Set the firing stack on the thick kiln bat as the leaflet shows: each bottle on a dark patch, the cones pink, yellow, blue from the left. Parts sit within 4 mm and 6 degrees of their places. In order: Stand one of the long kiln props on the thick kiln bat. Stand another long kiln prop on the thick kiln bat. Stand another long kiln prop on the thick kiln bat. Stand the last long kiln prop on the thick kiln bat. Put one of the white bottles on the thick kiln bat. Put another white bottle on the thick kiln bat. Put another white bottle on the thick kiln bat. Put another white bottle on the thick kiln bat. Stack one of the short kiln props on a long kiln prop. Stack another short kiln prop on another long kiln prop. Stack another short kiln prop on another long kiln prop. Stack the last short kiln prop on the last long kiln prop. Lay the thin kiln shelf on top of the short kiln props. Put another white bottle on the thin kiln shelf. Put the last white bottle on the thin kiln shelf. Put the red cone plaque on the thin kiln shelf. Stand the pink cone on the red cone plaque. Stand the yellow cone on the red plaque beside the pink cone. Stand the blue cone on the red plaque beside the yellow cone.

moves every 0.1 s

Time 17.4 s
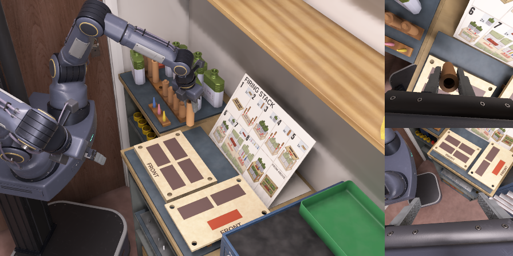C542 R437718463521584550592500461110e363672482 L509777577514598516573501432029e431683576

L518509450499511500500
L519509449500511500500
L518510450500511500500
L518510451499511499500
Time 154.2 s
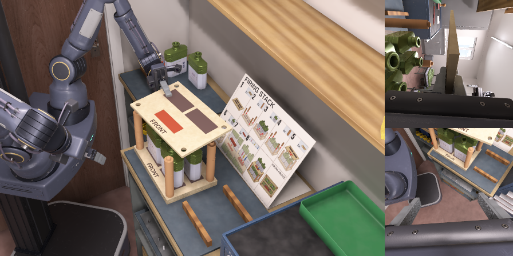C542 R437718463521584550592500462110e363672482 L489753566531503405497400496010e436680625

L493517526496512498500
L494521521495509498500
L496519514495505499500
L498512507495502499500
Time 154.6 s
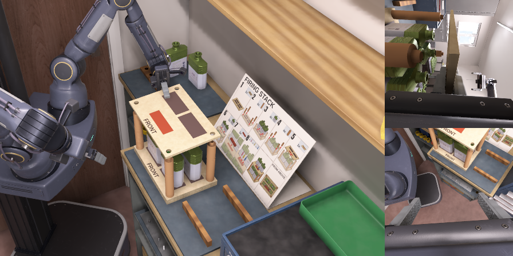C542 R437718463521584550592500461110e363672482 L487762574519504402497400495010e445687628

L498503501
hold
L499495499
hold
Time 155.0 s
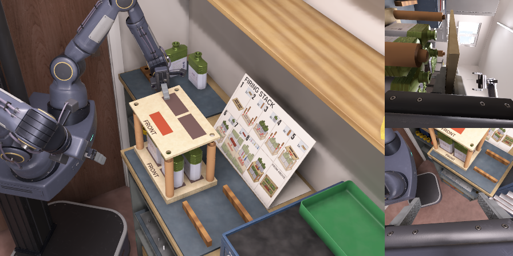C542 R437718463521584550592500462110e363672482 L487764575519504402497400495010e447688628

hold
hold
L499496498
hold
L499495499
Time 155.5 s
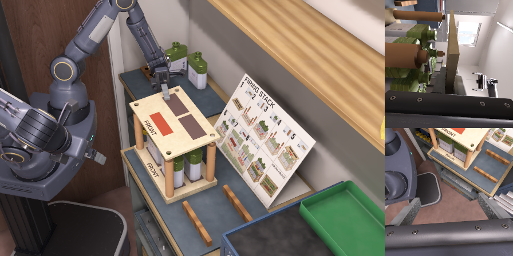C542 R437718463521584550592500461110e363672482 L487764574519504402497400495010e447688627

hold
hold
L499498500493501500500
L499501500
L499503500493500500500
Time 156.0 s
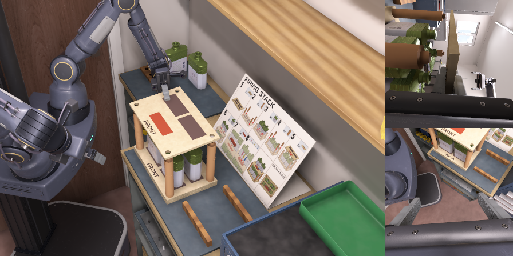C542 R437718463521584550592500461110e363672482 L487765574518502402498400497010e449690627

L499502500
L498502500495500499500
L499501500
L499499500494500500500
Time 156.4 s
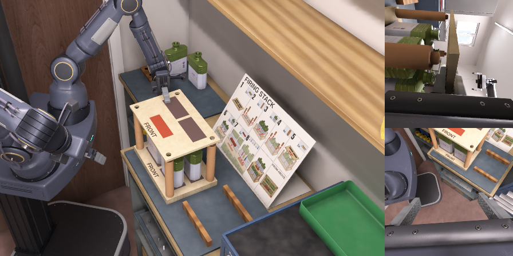C542 R437718463521584550592500461110e363672482 L487768574519502402498400498010e451692627

L499497500494500500500
hold
hold
L498495500494500499500
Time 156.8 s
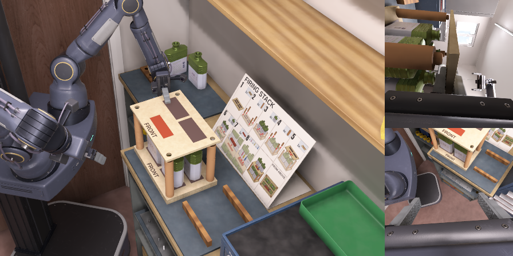C542 R437718463521584550592500461110e363672482 L487768574519501402499400498010e452693628

hold
L499497500494501499500
L499499500494501500500
L498500500494500500500
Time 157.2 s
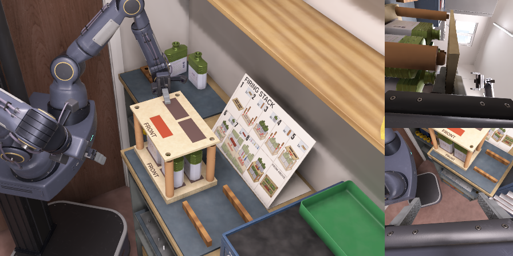C542 R437718463521584550592500461110e363672482 L487769574518500402500400500010e453694628

L498500500
L499500500
L499501500
L499501500
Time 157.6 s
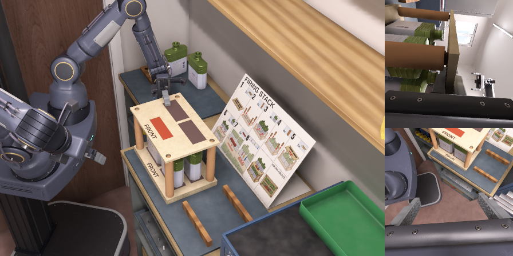C542 R437718463521584550592500461110e363672482 L487771574518500402500400501010e454696628

L499500500
L499499500
hold
hold
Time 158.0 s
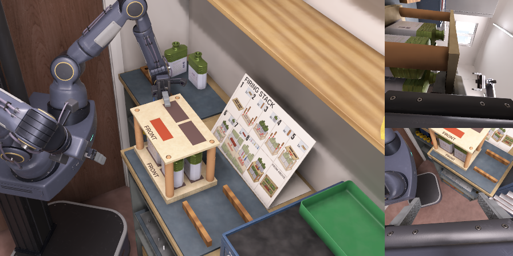C542 R437718463521584550592500461110e363672482 L487772574518500402500400500010e455697628

L499498500499500500516
hold
L498499500
hold
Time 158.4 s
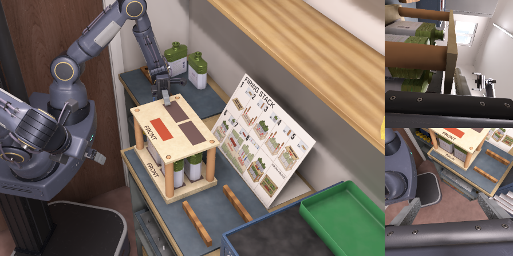C542 R437718463521584550592500461110e363672482 L487771574518499402500400501026e455696628

hold
hold
L498500507
L496500518
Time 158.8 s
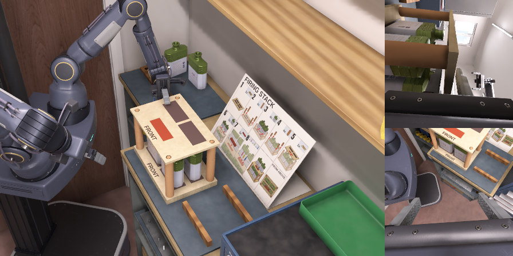C542 R437718463521584550592500461110e363672482 L487771575519499402500400501026e455697628

L494500527501500500500
L493500532
L494499531501500500500
L495500526
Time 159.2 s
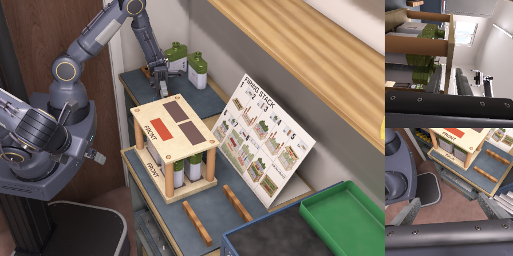C542 R437718463521584550592500462110e363672482 L484772589519500402500400500026e453697634

L495493519
L496481511
L498474507501500500532
L498474505
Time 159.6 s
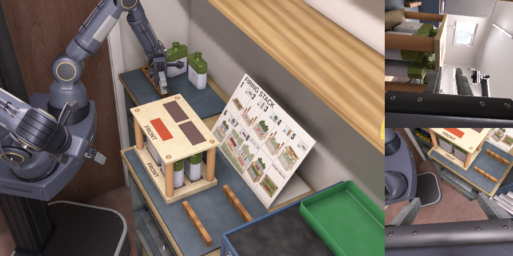C542 R437718463521584550592500462110e363672482 L483764594519501402500400499026e448692635

L498481503
L499491501
hold
hold
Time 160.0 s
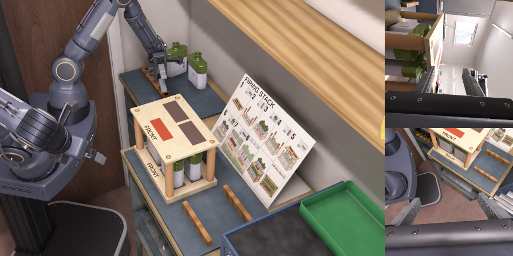C542 R437718463521584550592500462110e363672482 L483761594519501402501400499058e444689635

hold
L498499501
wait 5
L499500500
hold
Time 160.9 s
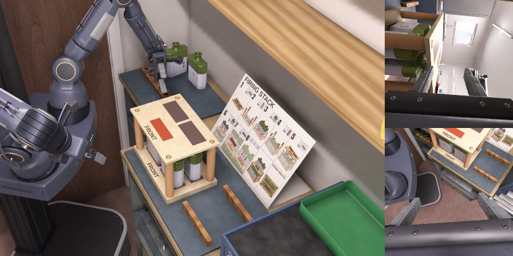C542 R437718463521584550592500461110e363672482 L483761594519501402500400499058e444689635

hold
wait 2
L501500500501500500500
L503501499502499500500
L506503497504498499500
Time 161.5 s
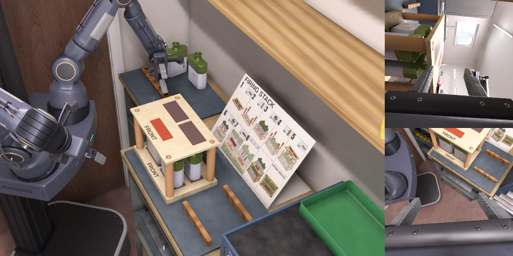C542 R437718463521584550592500461110e363672482 L484761594519503402501400497058e444689635

L508504496506496499500
L511505496508495499500
L514505496510494499500e494491489
L517505496511493499500
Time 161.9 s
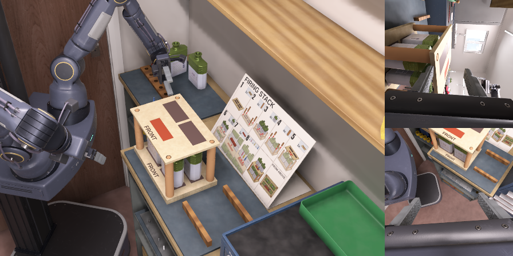C542 R437718463521584550592500461110e363672482 L490764592527515405500401484058e442686632

L519505497512491499500
L521505499513489498500
L523503501514488498500
L525502503514487499500
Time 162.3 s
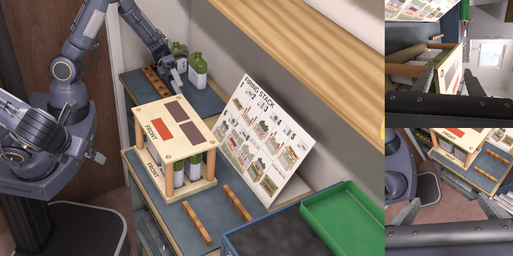C542 R437718463521584550592500462110e363672482 L498766591540530413501405467058e437681628

L526500506514485499500e483488490
L525497509514483499500e481487490
L523494512513482499500e478488493
L520492516512481500500e476489496
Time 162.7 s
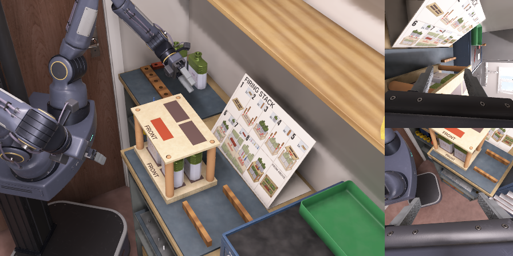C542 R437718463521584550592500461110e363672482 L511764596561547436512415449058e429676625

L517491519511480501500e476490498
L513489521511479501500e475490500
L508489523510478502500e475492502
L502490524508478504500e476494504
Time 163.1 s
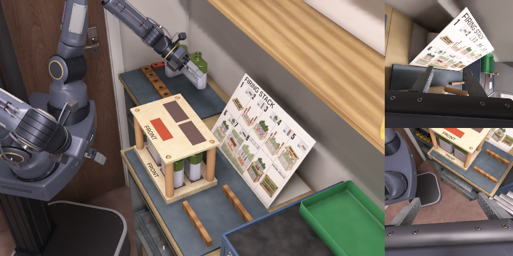C542 R437718463521584550592500462110e363672482 L516760605575557466531424443058e418672625

L497492525506478505500e477495506
L492493527505478507500e479497508
L487496530504476509500e481498508
L485499537503473510500
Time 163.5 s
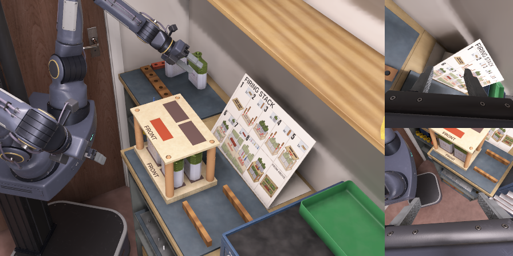C542 R437718463521584550592500462110e363672482 L514758615576564492553431451058e409670628

L480507543502470514500
L479508547500468516500e500499495
L477510545498468517500e506498488
L476509535496472516500e509498486
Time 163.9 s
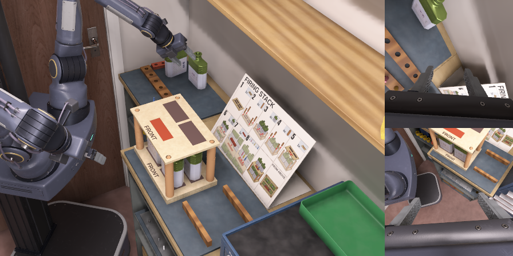C542 R437718463521584550592500461110e363672482 L503762635552582524585449488058e408670627

L475507525494475516500e509499486
L475505515492477515500e509500486
L477503506491480514500e509500487
L478501500490483513500e509500487
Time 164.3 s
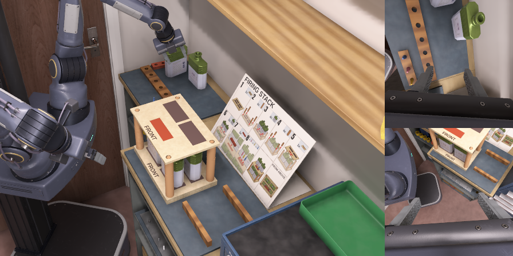C542 R437718463521584550592500461110e363672482 L495764640527592527593467519058e411670622

L480500494489486512500e507500488
L484498490489488510500e507500490
L488496488489490508500e506500491
L490495487490492507500e505500491
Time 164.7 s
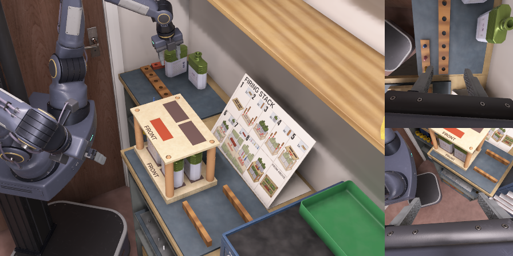C542 R437718463521584550592500461110e363672482 L487763636507599513590488541058e414669617

L492494487491494505500e504500493
L494494488492495504500e503500494
L496495491493497503500e503501495
L497496493495498502500
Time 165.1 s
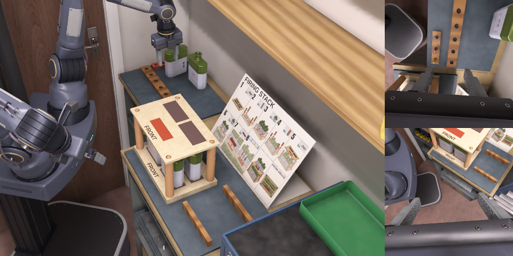C542 R437718463521584550592500461110e363672482 L486761631501600502588498548058e415670614

L498497496497498502500
L498498498498499501500
hold
hold
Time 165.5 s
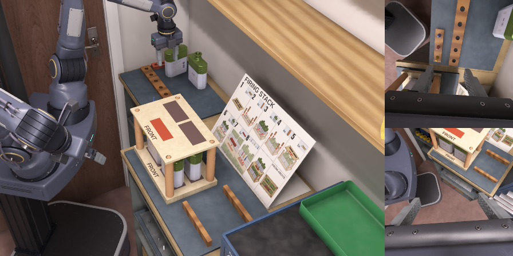C542 R437718463521584550592500461110e363672482 L485760630500600500587500549058e415670615

hold
L507505513
L515510527
L522514538
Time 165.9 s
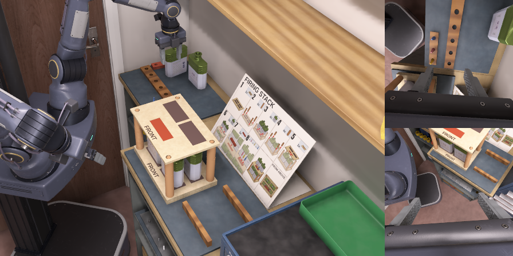C542 R437718463521584550592500461110e363672482 L490763637499600500587501549058e421671613

L525515543
L526516545
L527517547
L527516546
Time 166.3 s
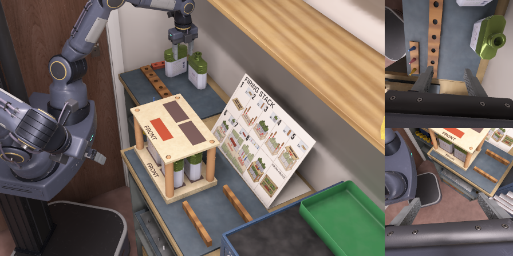C542 R437718463521584550592500461110e363672482 L502770657499600500587501549058e439680616

L526516546
L526516546
L525516544
L521513536
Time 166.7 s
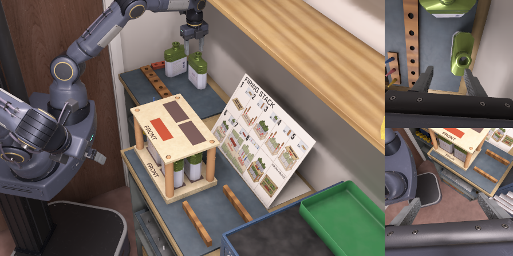C542 R437718463521584550592500461110e363672482 L513778676499600500587501549058e454695626

L516509526
L508503513
hold
hold
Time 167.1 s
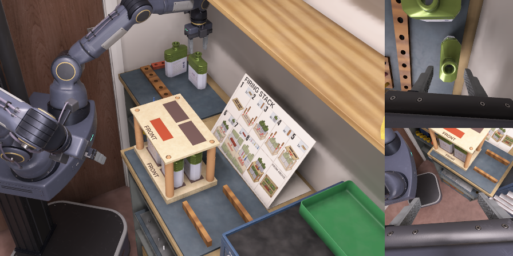C542 R437718463521584550592500461110e363672482 L516779680499600499587501549058e458702631

hold
hold
hold
L500510501
L500522501500501499500
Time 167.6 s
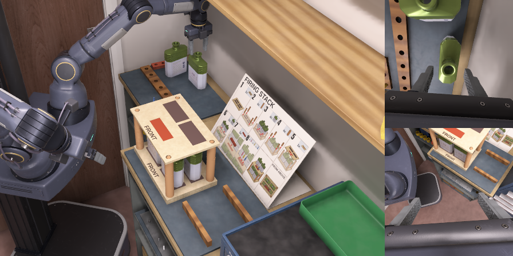C542 R437718463521584550592500462110e363672482 L516781681500600500587500549058e459702631

L500531500
L499533500
L499531500
L499525500
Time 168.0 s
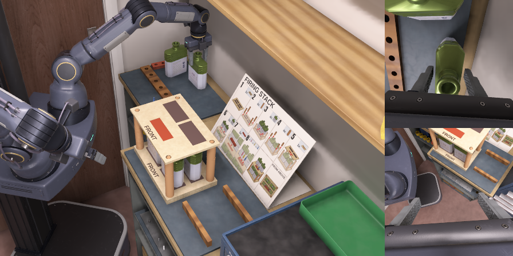C542 R437718463521584550592500461110e363672482 L516796681500600500588500548058e462707632

L499516500
L499508500
L499503499
hold
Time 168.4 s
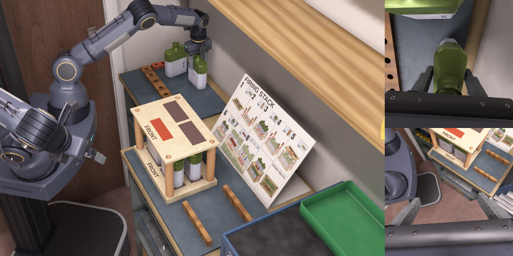C542 R437718463521584550592500461110e363672482 L516800681500600500588500548058e463709633

hold
L499499500501500500494
hold
hold
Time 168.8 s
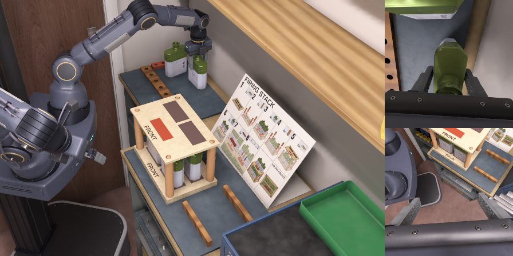C542 R437718463521584550592500461110e363672482 L516800681500600500588499548058e463709632

hold
L499499500500500500494
hold
L499499500500500500494
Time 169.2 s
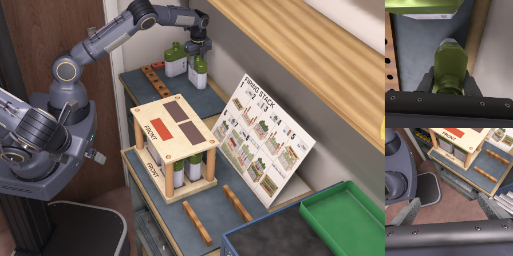C542 R437718463521584550592500461110e363672482 L516800681500600500588500548046e463709632

hold
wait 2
L499487500
L498474499
L491461491500500499500
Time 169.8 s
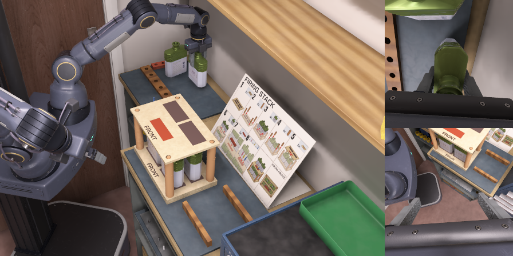C542 R437718463521584550592500462110e363672482 L516797681500600501588500548046e462707632

L481457481e480465482
L473461470
L469469463
L469474460
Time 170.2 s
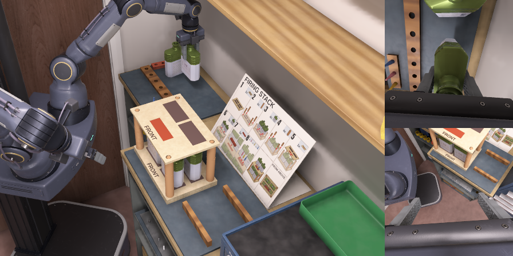C542 R437718463521584550592500461110e363672482 L506780669501600501588499548046e450690623

L469474459
L471474458
L473473457499501501500
L476472457
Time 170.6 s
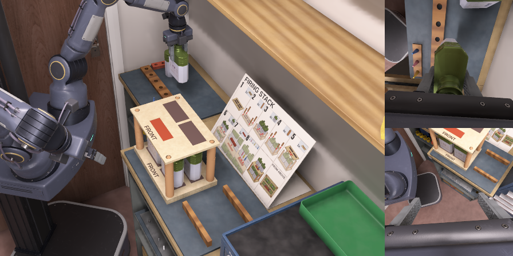C542 R437718463521584550592500462110e363672482 L495771653501600501588499548046e432676616

L478472456
L481472454
L483471454e465488499
L486470453
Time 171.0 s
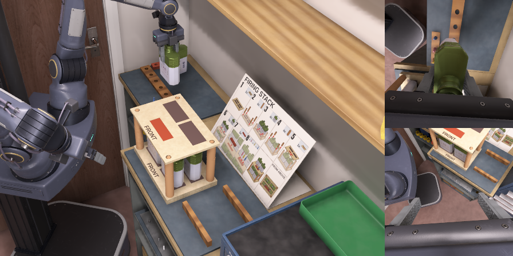C542 R437718463521584550592500462110e363672482 L487759634501600500588499547046e415670615

L489470452
L492470453500501500500
L495468453
L498467453
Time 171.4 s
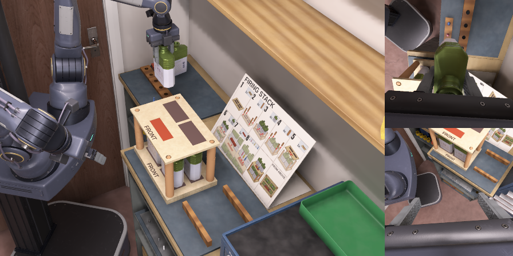C542 R437718463521584550592500462110e363672482 L483745611500600500588499547046e406668614

L500470452
L504478449
L508487447
L512493448
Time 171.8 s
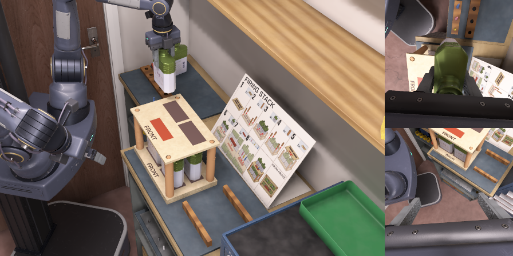C542 R437718463521584550592500461110e363672482 L485736589500600500588500547046e408668602

L515496448
L518498448
L520499450
L524499451499501500500
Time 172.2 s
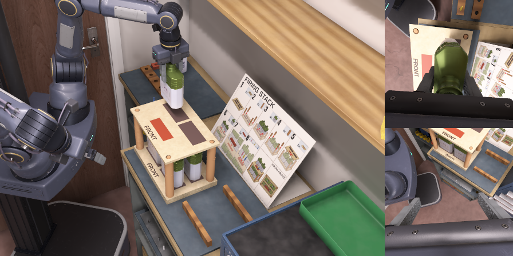C542 R437718463521584550592500461110e363672482 L491735569500600501588500547046e416673586

L527498452
L529499454
L528501458
L522507469
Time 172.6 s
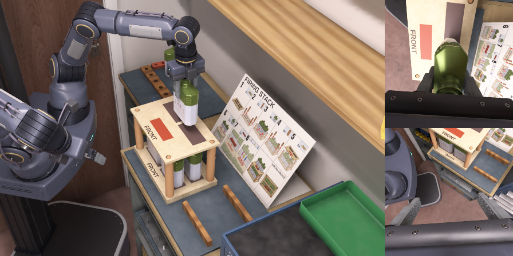C542 R437718462521584550592500461110e363672482 L504736546499600500589500546046e431684572

L514512482
L506508493
L501501500500500499500
hold
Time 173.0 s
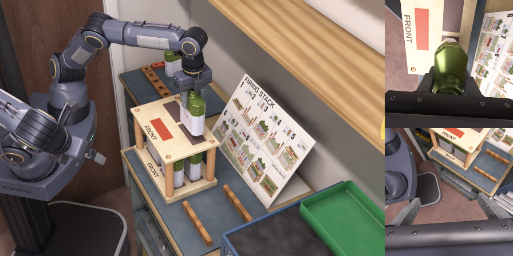C542 R437718463521584550592500462110e362672482 L508740540500600500589500546046e436689569

hold
hold
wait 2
L499498503
hold
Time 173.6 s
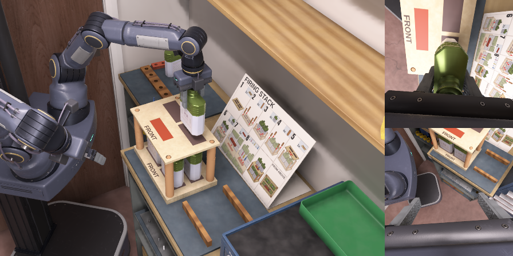C542 R437718462521584550592500461110e363672482 L508740540500600500589500546046e435689569

hold
hold
L499510500500501500500
L498521500
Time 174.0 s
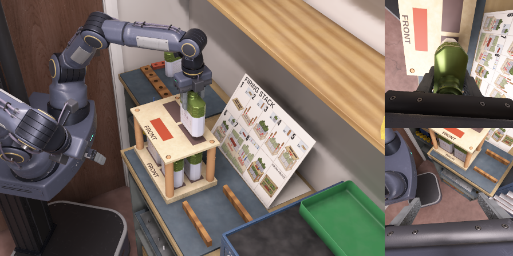C542 R437718463521584550592500461110e363672482 L508743540500600500589500545046e435689569

L498519500
L499509501
L499503501
L499501502499500500510
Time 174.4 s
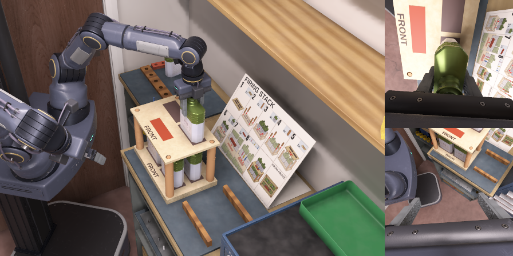C542 R437718463521584550592500461110e363672482 L508748540500600500589500545046e435689568

L499500502499500500509
hold
L499501501500500500500
hold
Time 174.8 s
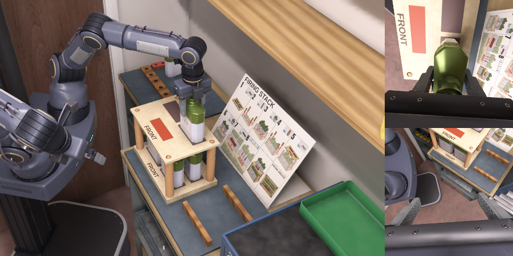C542 R437718463521584550592500461110e363672482 L508748540500600500589500545055e435689568

hold
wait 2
L499484502
L499468502
L499456503
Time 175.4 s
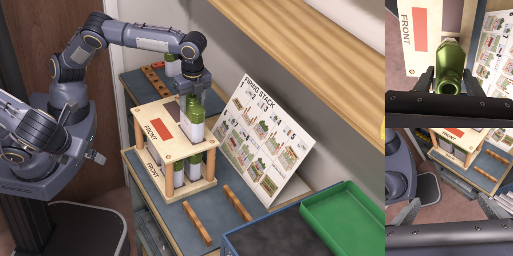C542 R437718462521584550592500461110e363672482 L508741540500600500589500545055e435689569

L499453506500501500500
L497462520500505500500
L496477535500508500500
L494501543500510500500e485482517
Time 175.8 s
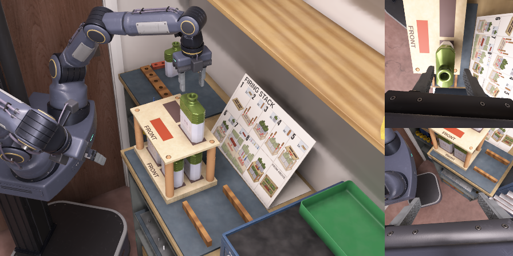C542 R437718462521584550592500462110e363672482 L508726548500600500592500539055e436686575

L494523542500511500503e482483515
L495538533500509500500e486487511
L496544528500507500500
L495538534500508500500
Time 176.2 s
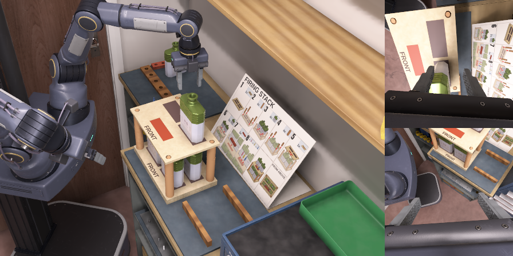C542 R437718463521584550592500462110e363672482 L506741563500600500597500526056e429680581

L495526543500510500500
L494518550500512500500
L493513552500513500500
L493511553500513500500
